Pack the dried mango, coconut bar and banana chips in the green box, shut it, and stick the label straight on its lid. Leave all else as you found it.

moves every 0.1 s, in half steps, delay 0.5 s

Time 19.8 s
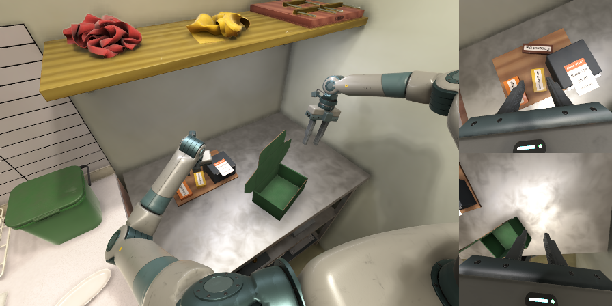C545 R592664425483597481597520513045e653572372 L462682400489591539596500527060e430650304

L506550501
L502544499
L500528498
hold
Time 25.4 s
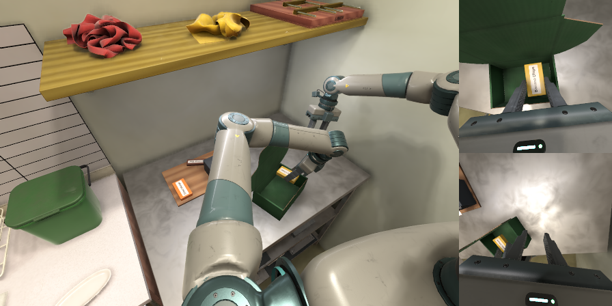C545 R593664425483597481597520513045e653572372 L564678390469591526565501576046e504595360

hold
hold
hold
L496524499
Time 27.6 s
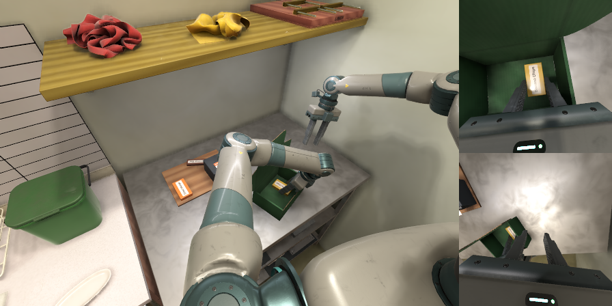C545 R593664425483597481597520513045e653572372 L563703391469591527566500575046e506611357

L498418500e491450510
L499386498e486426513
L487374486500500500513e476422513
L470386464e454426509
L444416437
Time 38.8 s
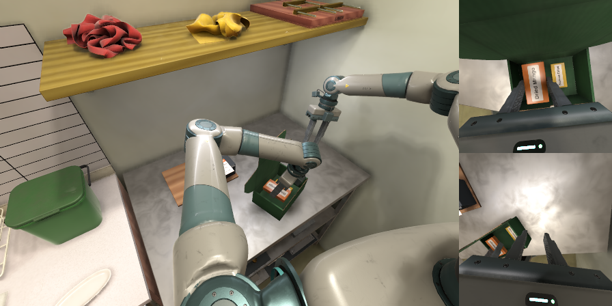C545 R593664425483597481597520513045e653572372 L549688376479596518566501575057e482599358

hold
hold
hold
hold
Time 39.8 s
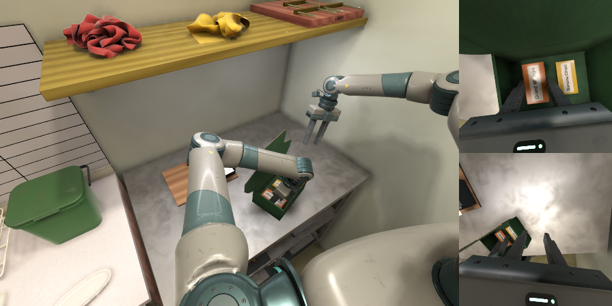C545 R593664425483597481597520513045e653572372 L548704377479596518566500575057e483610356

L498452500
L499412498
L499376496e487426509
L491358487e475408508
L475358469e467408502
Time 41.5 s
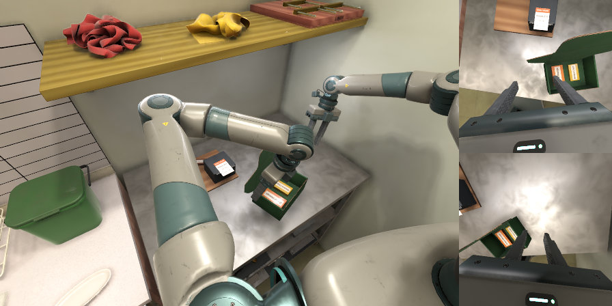C545 R593664425483597481597520513045e653572372 L527651354481596519568499573108e457575351

L404534612496536499500
L417550618496528499500
L429564622498520500500
L434570624500516500500e512540517
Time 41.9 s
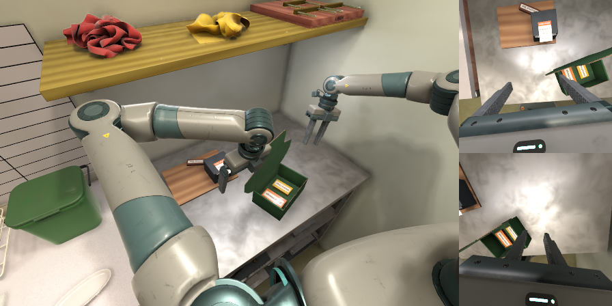C545 R592664425483597481597520513045e653572372 L505642358487597518585501553128e430571333

L439574623500516500500
L439572623500516500500
L439574623500516500500
L441572623502516500500
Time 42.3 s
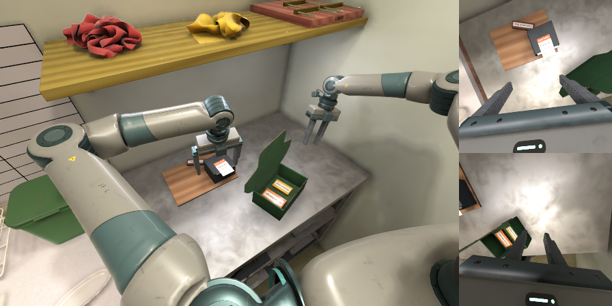C545 R592664425483597481597520513045e653572372 L487647376494598517595501532128e418577322

L441572623502514500500e562544559
L441572623500514500500
L445572614500514500500
L455568600502514500500
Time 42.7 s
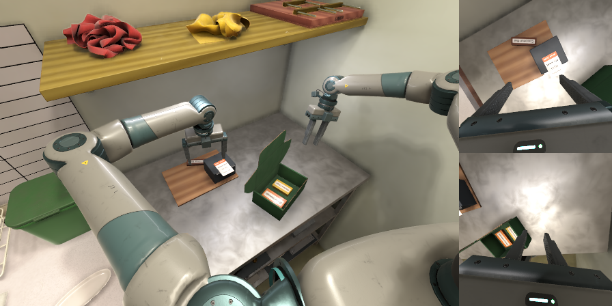C545 R592664425483597481597520513045e653572372 L475659398496599515597500523128e420584325

L463564584502512500500
L477564558
L493568527501504502500
L505556505
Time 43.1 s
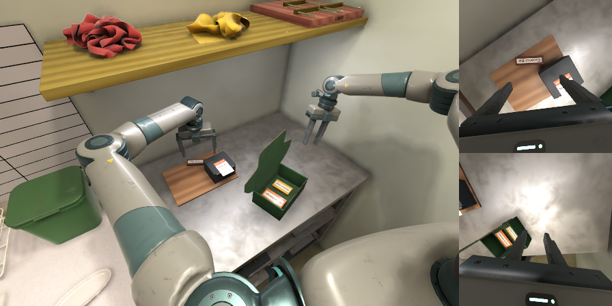C545 R592664425483597481597520513045e653572372 L464672420498599514599500514128e429592334

hold
hold
L505500497
hold
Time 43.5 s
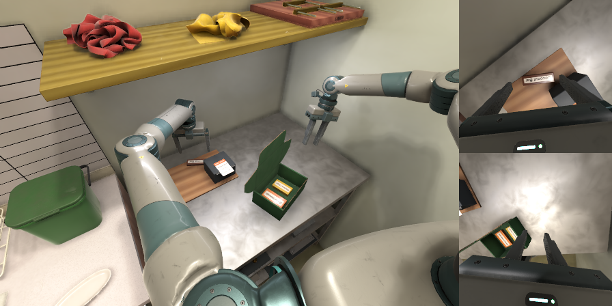C545 R592664425483597481597520513045e653572372 L455684436500599513600499506128e443600343

hold
hold
hold
L503496495
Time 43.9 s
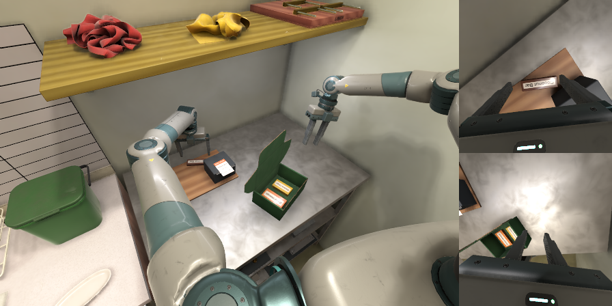C545 R592664425483597481597520513045e653572372 L456691437499599514600500506128e446605344

hold
hold
hold
L506512491498500500500
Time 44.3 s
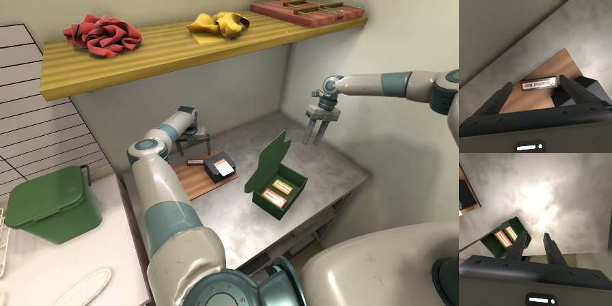C545 R592664425483597481597520513045e653572372 L456691437499599514600500506128e446605344

L511528488494502499500
L514542487
L511542490496500499500
L506540491
L501536494
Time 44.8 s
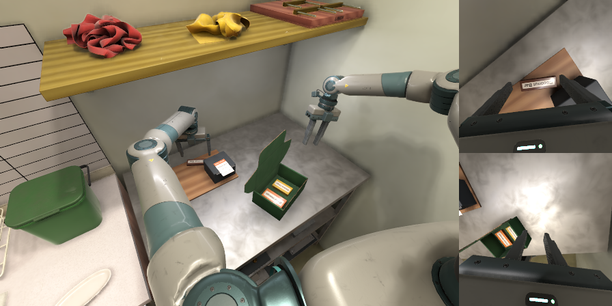C545 R592664425483597481597520513045e653572372 L456691437499599514600500506128e446605344

L501522496
L499510496
hold
hold
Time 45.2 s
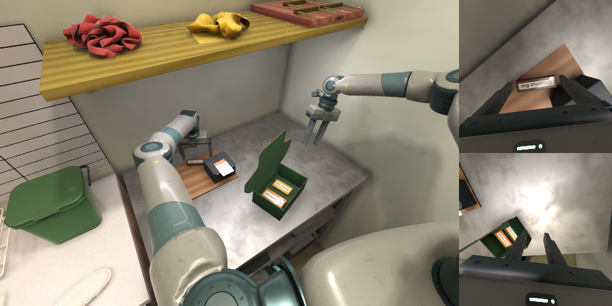C545 R592664425483597481597520513045e653572372 L458697435500599511600499505128e449608345

hold
hold
hold
hold
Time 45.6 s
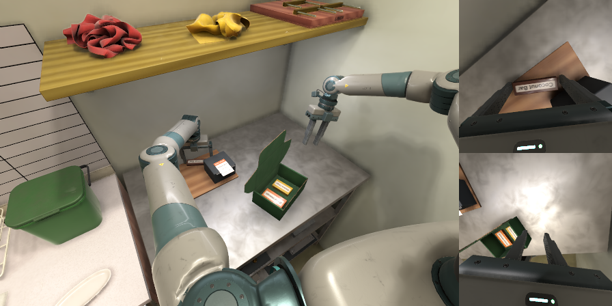C545 R592664425483597481597520513045e653572372 L458702435500599511600499505128e451612345

hold
L499496496500500500497
hold
L501496496500500500497
hold
L501498496500500500497
hold
L501498496500500500497
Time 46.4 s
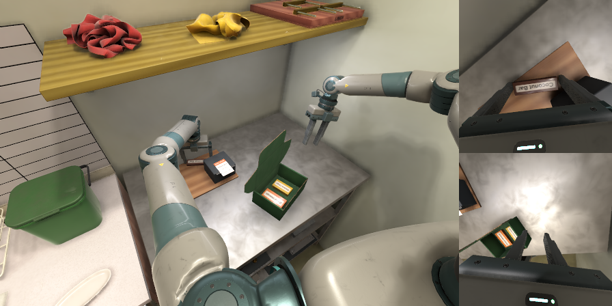C545 R592664425483597481597520513045e653572372 L458702435500599511600500505125e451612345

hold
L501496496500500500497
hold
L499482498e510488511
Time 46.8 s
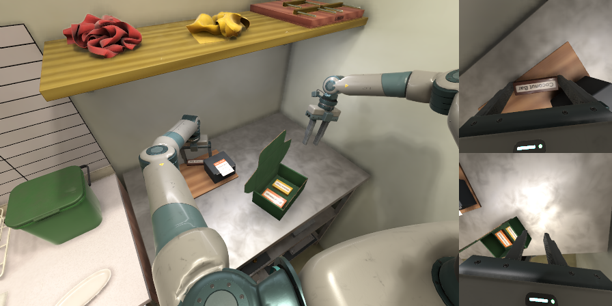C545 R592664425483597481597520513045e653572372 L458702435500599511600499505119e451612345

L495456503
L489420512
L485388521
L485370519
L489358510
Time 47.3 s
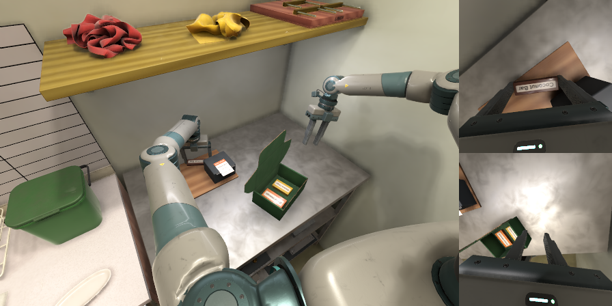C545 R592664425483597481597520513045e653572372 L458702435500599510600499505117e452612345

L501374486500496502500e475432492
L519406455500494502500e449444475
L534438428500492500500e431460460
L543454408500490500500e427470455
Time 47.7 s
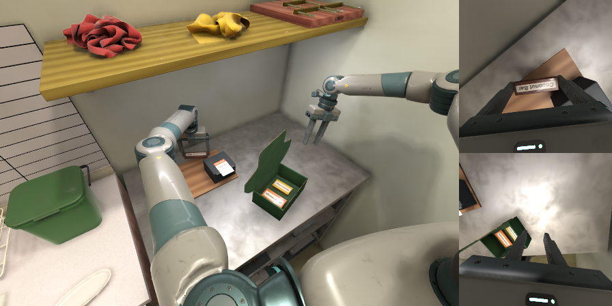C545 R592664425483597481597520513045e653572372 L456689438500599511600499505117e450605346

L552454391499488498500e427472447
L559452377498486500500e430470448
Re491504504 L565448370499484498500e441468448
L568448366498484500500e450468453
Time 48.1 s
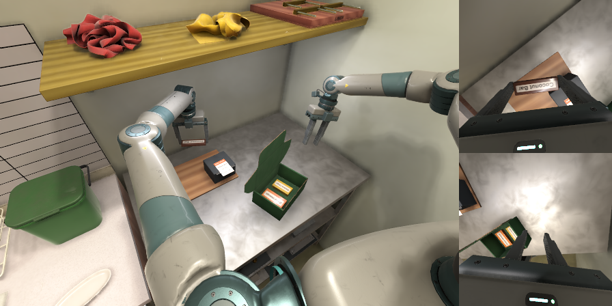C545 R593664425483597481597520513045e653572372 L457669436499599511600500508117e445593345

L569450364499484498500e459476459
L568446366496486499500e467474465
L568448366497486497500e478472474
L568450366496486499500
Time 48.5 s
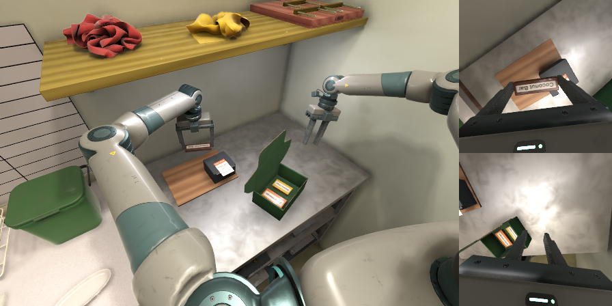C545 R592664425483597481597520513045e653572372 L466660417498599511599500515117e430587335

L572450367498484500500
L577456371498480500500
L586464375499472498500e517472515
L599478382497464497500e542474539
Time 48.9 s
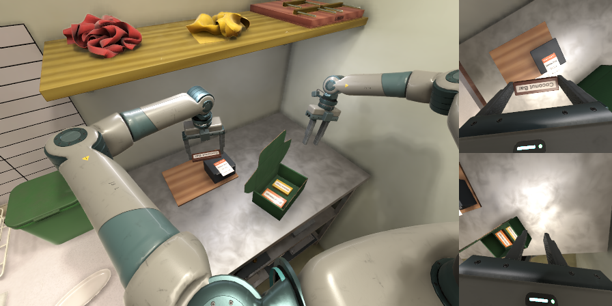C545 R592664425483597481597520513045e653572372 L478651394497599511597500524117e421581326

L611492392496458499500e565474561
L624508405496452499500
L632522423498450500500
L636538451499452498500
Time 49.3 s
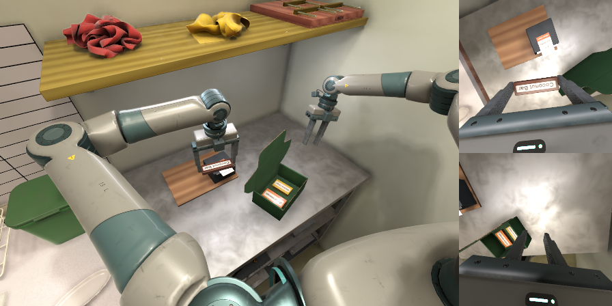C545 R592664425483597481597520513045e653572372 L490643372496599511594500535117e419576323

L633556486499462498500
L622572522499474498500
L608580555
L594584577
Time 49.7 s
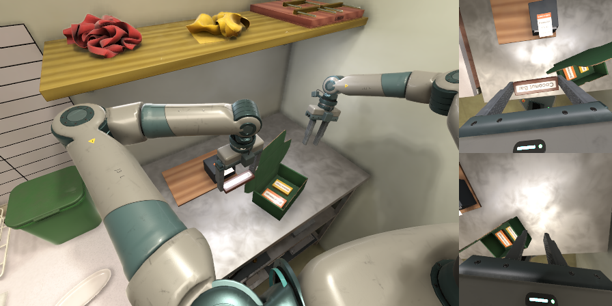C545 R592664425483597481597520513045e652572372 L509642354493599509582500558117e428571331

L588586588500498498500
L585586589e593558533
L585586591
L578578583
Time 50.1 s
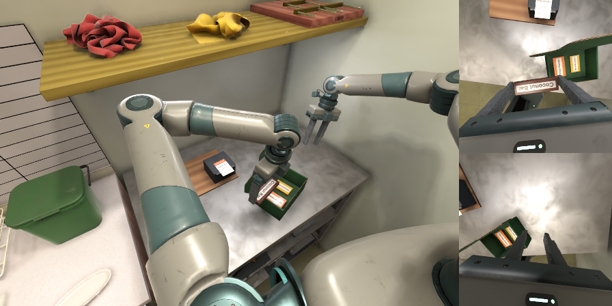C545 R593664425483597481597520513045e653572372 L532652353492599507567500574117e451574348

L563562569502502499500
L544542548
L520522526
hold
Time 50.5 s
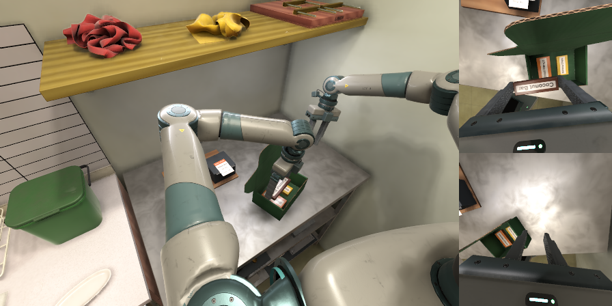C545 R593664425483597481597520513045e653572372 L547668368491599506566501575117e468585355

hold
hold
hold
hold
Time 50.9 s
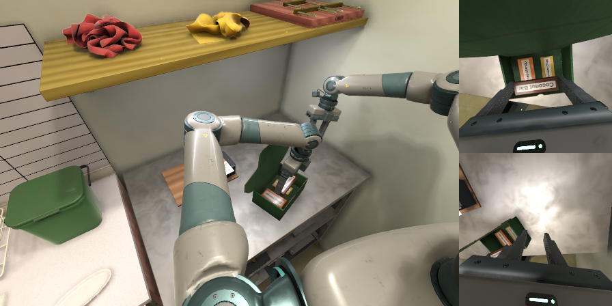C545 R593664425483597481597520513045e653572372 L558678380492599506566501575117e482593359

hold
L496500499
hold
hold
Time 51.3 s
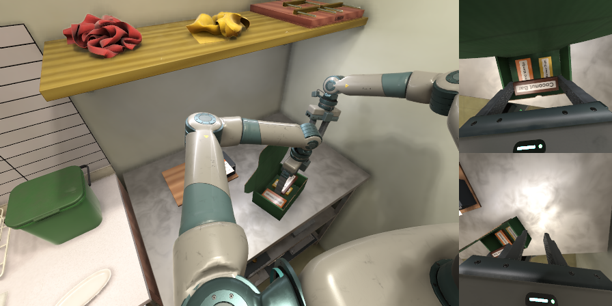C545 R593664425483597481597520513045e653572372 L559679381492599507566500575117e483594359

hold
L498518500
L496542501
L495566503
L493574504
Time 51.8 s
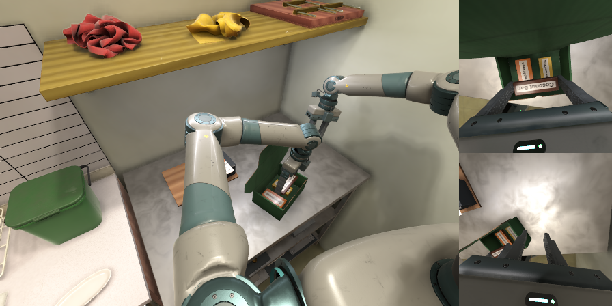C545 R593664425483597481597520513045e653572372 L558679381492599507566500575117e482594359

L493568502e507538496
L496554501e507530496
L498540500
L499534498
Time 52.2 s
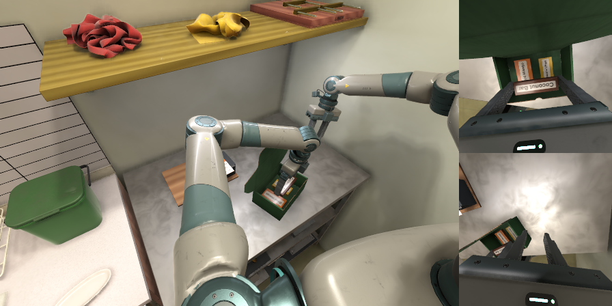C545 R593664425483597481597520513045e653572372 L558684381492599507566500575117e483596358

L499522496
hold
hold
hold
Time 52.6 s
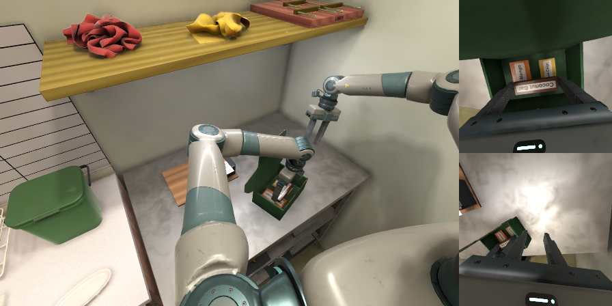C545 R593664425483597481597520513045e653572372 L557695382492599507566500575117e483603358

L499498498500500500511
hold
hold
hold
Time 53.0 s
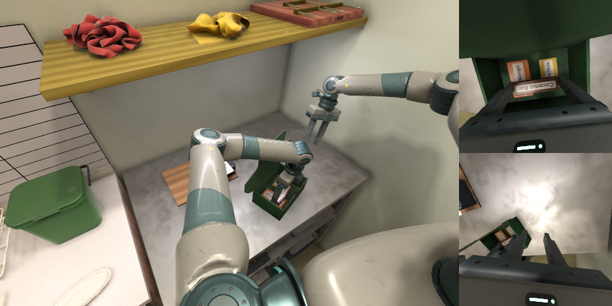C545 R593664425483597481597520513045e653572372 L558699382492599507566500575117e484607357

L499492498
L499468498
L499436498
L499396498e488436507
L494372490500508500497e484422506
L477374470498538501500e463418501
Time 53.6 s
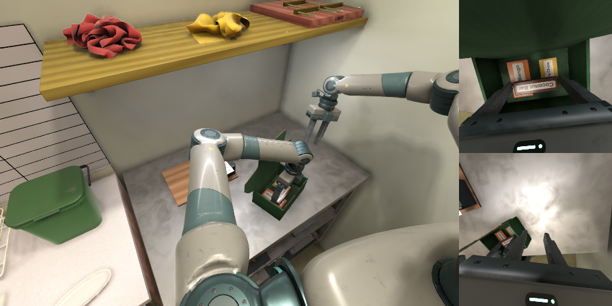C545 R593664425483597481597520513045e653572372 L558699382492599507566500575128e484607357

Re491506504 L459394442493572504497e444426494
Re491508504 L443418422490598506500e431438487
Re491506504 L436430416488610505497e428446482
L433440413488614507500e431450479
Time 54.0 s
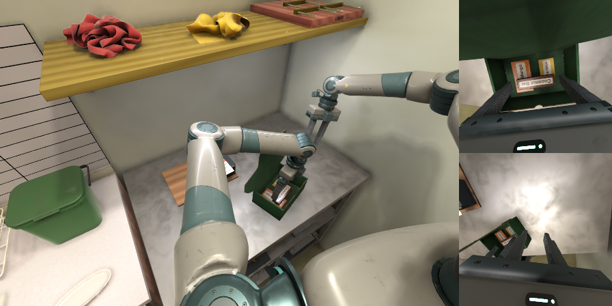C545 R593664425483597481597520513045e653572372 L558687382492599507567500575128e483601358

L434444416488614507497
L440448427488614507500
L444454443488614505497
L450462461488616505500
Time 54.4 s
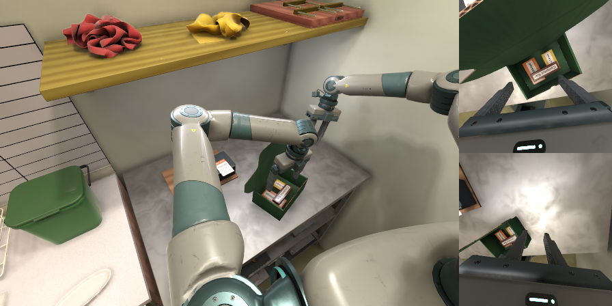C545 R593664425483597481597520513045e653572372 L551669373493600507591503540119e474587357

L453468474491616504497e450478475
L457468483491616504500
L458468488491614502497
L458470488491614502500
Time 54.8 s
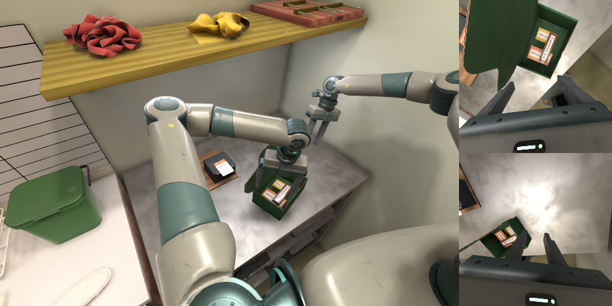C545 R593664425483597481597520513045e653572372 L540659359494600506596508472113e462579353

L457472489491614502500
L457472489493614502500
L459474492493614502500e461494476
L466480498493616502500e466494479
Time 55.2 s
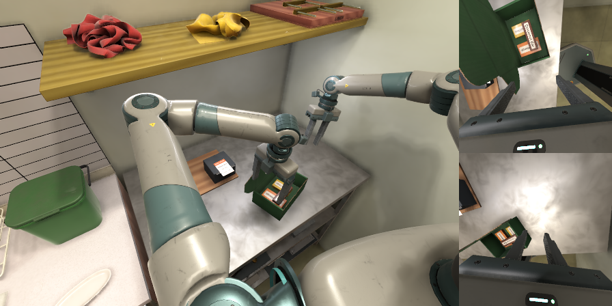C545 R593664425483597481597520513045e653572372 L532654355495600504554506416107e453574349

R497494495500502498482 L472488505493616502500
R487482485503516495500 L480498516496616501500
R474464473504532491500 L486504523498614500500
R459450465505550487500 L489508528498614500500
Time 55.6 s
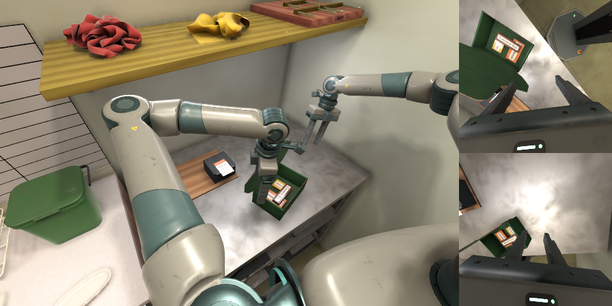C545 R593664425483597481597520513045e653572372 L525649354496600502488502401107e445573344

R449446463506558485500 L491510529498614500500e489516495
R441452473508562483500 L491510529498616500500
R437460489509564482500e441452506 L490512531499616498500
R433472506507564481500e424474516 L490510531497616497500
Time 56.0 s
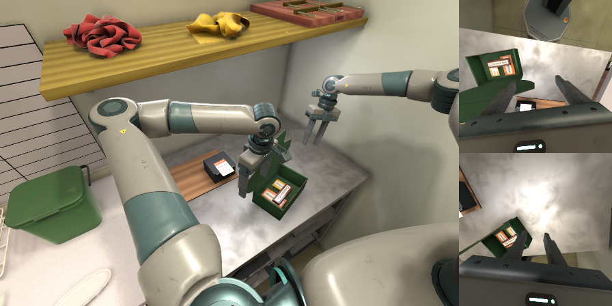C545 R591662424484597482598518508045e653571372 L520647355497600501427498432107e439573341

R429484520507564481500 L491512529499612498500
R434494527506558483500 L492510525498596500500
R442496527507550487500 L496506517500574500500
R463496518506532493500 L498502510500544500500
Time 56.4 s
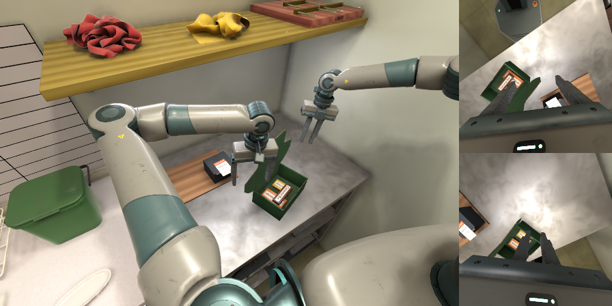C545 R583654418488599492596509475027e651559370 L519649361498600501400498495107e438576340

hold
R498498500
R502498499500500500500
hold
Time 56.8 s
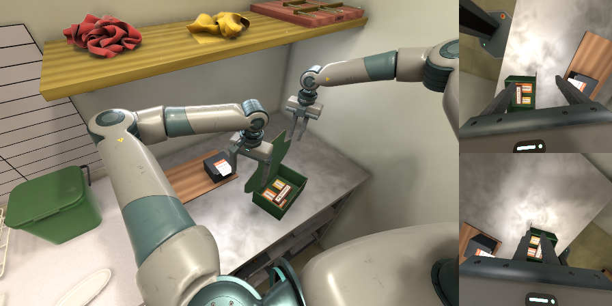C545 R571652422498600498581501442027e637554372 L517651366500600500417500555107e436579339

hold
R501510496 L501510496500500500460
R503522497e502530509 L505522495500500500460
R505538495e505544512 L506538493500500500460
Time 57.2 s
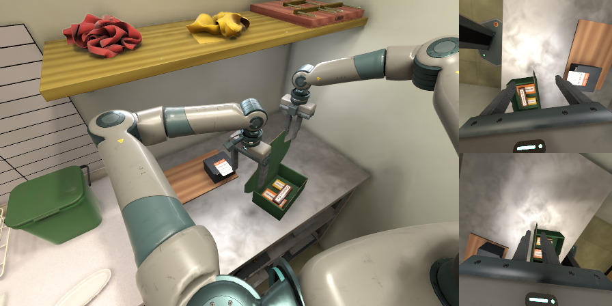C545 R567651424500600500575500434027e630553373 L517652367500600500425500566107e437579340

R505548497e503550513 L505546495500500500460
R502546499 L502544499500500500471
R500534498 L500534498
R500518498 L499520498
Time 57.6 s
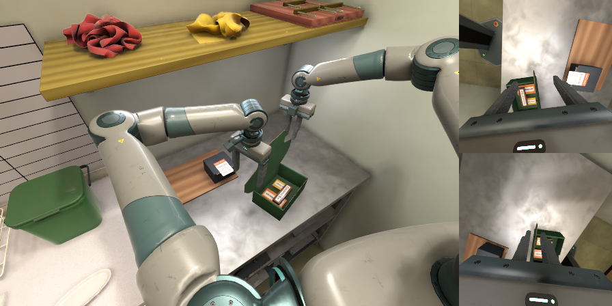C545 R567652424500600500575500434027e629554373 L517653367500600500425500566080e437580340

R501506496500500500474 L501506496502498500474
R503500495500502500500 L503500497502496500500
R503498495502506500500 L505498495500492500500
R506498493502514500500 L508498494500486500500
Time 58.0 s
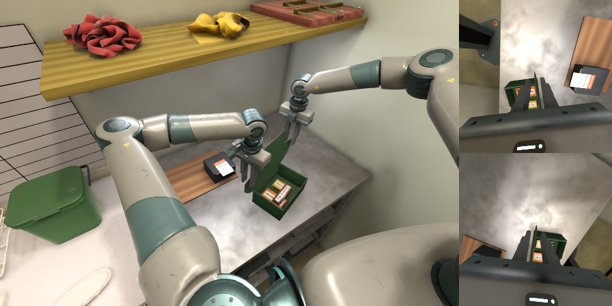C545 R568660424500600500575500434027e630560375 L517660367500600500425500566026e437584340

R509498490500526500500 L510498492500476500500
R513498483500542500500 L517498488500458500500
R516498475500558500500e519504498 L524498485500442500500
R518498469500566500500e523502498 L531498485500432500500
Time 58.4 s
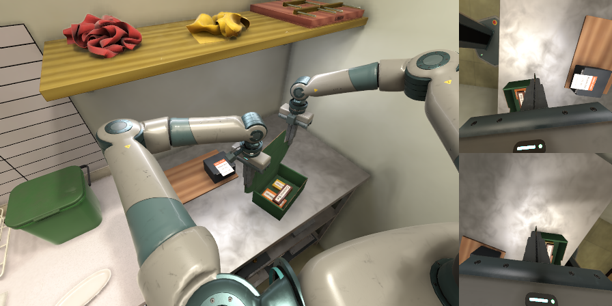C545 R568662424500600500574500433001e630562375 L517662366500600500424500565001e437586340

R516498467500570500500 L534498488500430500500
R513498464500572498500 L535498490500430500500e528498519
R507498463500572498500e515502498 L534498494500428500500
R503498462500572500500e515506499 L533498498500428500500
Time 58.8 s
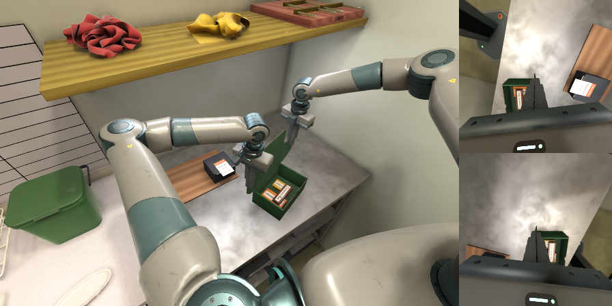C545 R569662422500600500561500421001e632561375 L519662365500600500414500551001e438586341

R501498463500570500500 L534498502500428500500
R497498464500570500500 L534498504500430500500
R493498463500570500500e496496499 L533498508500430500500
R490498465500570500500e500506502 L532498512500430500500
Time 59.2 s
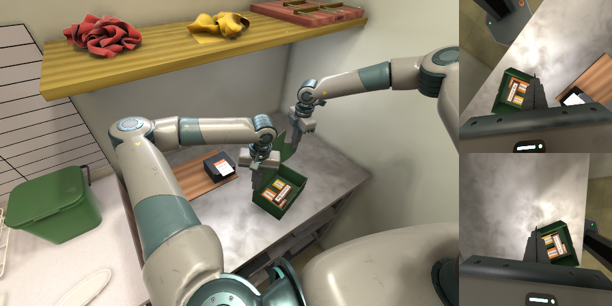C545 R572662417500600500523500403001e636559373 L525662363500600500401500511001e442587344

R488500464500570502500 L532498514502430500500
R490502465502568507500 L532502514507432504500
R495508464507562512500e531504493 L533506510514438510500
R506516467517546523500e569520486 L533514498522456520500
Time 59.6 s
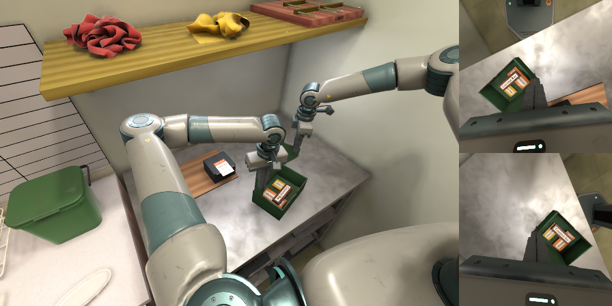C545 R572662411500600501480500402001e639558373 L531662364500600500405500468001e447587347

R518524469525526533500e602536478 L534522486530474528500
R526530471530510538500e625562471 L532528477535490535500
R527534474532504539500e628582466 L531532475534498537500
R524538477532502539500 L527536476534500537500e641498529
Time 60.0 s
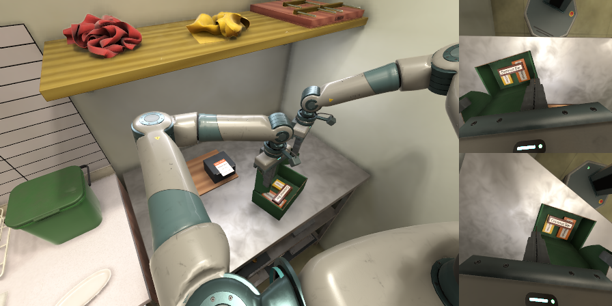C545 R570662406498600501446500416001e640556372 L535662366499600501424500435001e453587350

R519538480532500537500 L522536479534500537500e651484521
R515534483527500531500 L515532483529500532500e637486511
R512528486521500524500 L510526486523500524500e613486503
R504516491511500513500 L504514491513500514500e566490500
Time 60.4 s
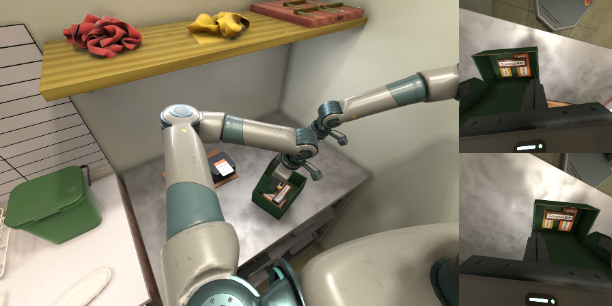C545 R573666400480596519429499429001e656561368 L542667365480596518439502421001e469586356

R499508494505500505500 L499506496507500506522
R497502497
hold
L499498498
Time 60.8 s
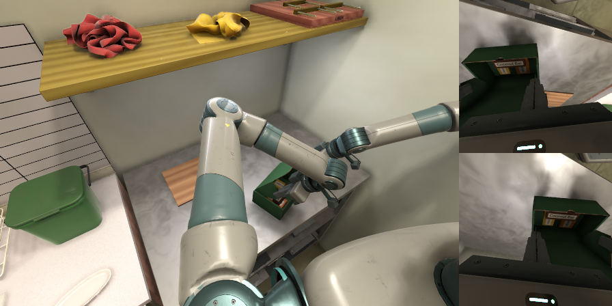C545 R576673397459584536430496429001e677578360 L546673362460584535439504421001e495584360

L501494496
L510476486500502502500
L522454477498502500500e521466497
L540426464499504496500e535424492
